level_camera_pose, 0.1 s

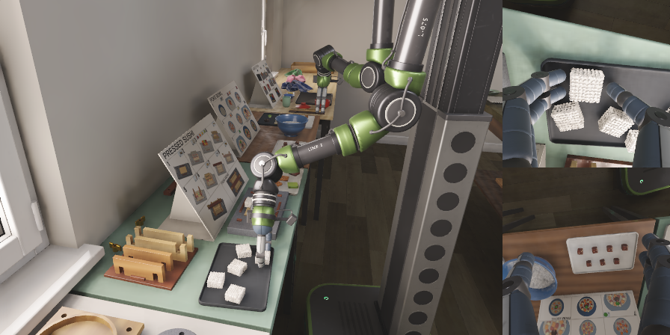R 320 419 1618, 0 100 0, -24 0 -97, 126, tips 0 -75 146, 12 74 147, -12 74 147. L 32 615 794, 0 100 0, -14 0 -99, 49, tips 0 34 145, 12 -33 146, -12 -32 146. Base. Camera 1428, 0 41 91, 100 0 0
R580605655500600500476500403126t500500500i500500500m500500500 L508654448500600500486500401049t500500500i500500500m500500500 B500500500

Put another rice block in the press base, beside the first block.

L508654448500600500486500401043t500497500i500504500m500503500
